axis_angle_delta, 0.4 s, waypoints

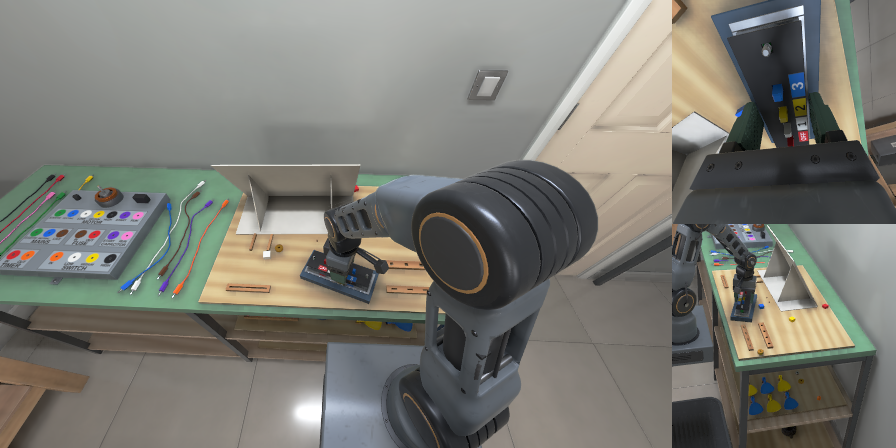R 356 164 73, 0 0 -100, -94 33 0, 58. Base. Head 2 50. Camera 17 169 661, 64 2 -77, 4 -100 0

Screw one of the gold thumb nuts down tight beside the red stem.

position: 1.0 2.1 2.8; rotation: 0.00 0.00 1.00 3.1
base: 0.0 0.0 0.0
